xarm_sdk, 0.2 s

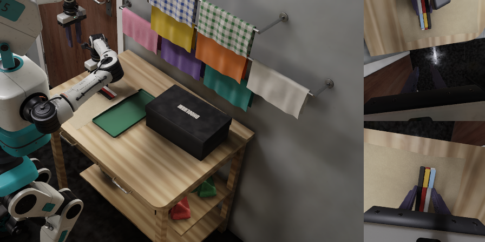R 498 33 19, 0 0 -100, 100 -1 0, 47. L 531 256 138, 0 0 -100, -100 1 0, 38. Base. Camera -542 -1353 1480, 55 46 -70, 69 -72 7
right.set_servo_cartesian([498.3, 33.0, 18.8, 180.0, 0.1, 89.6])
right.set_gripper_position(310)
left.set_servo_cartesian([530.8, 256.4, 138.0, -179.8, -0.2, -90.4])
left.set_gripper_position(253)
base.move(0.0, 0.0, 0.0)

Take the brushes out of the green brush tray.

right.set_servo_cartesian([498.4, 33.2, 17.3, 179.9, 0.1, 89.5])
right.set_gripper_position(263)
base.move(-0.2, -0.1, 0.0)
